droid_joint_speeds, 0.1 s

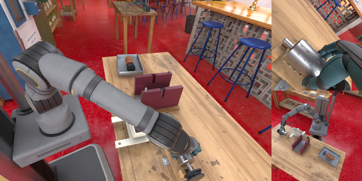R joints 76 32 25 83 18 41 -54, 410 -403 65, 0 0 -100, 97 -25 0, 44, tips 12 11 105, 18 68 105, 3 68 105. Torso joints 436. Camera 154 -511 516, 40 65 -64, 87 -49 4

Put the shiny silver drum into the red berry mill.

[-0.13, -0.21, -0.08, -0.51, -0.09, 0.63, 0.34, 0.64, 0.000, 0.000, 0.000, 0.000, 0.000, 0.000, 0.000, 0.000, 0.000, 0.000]
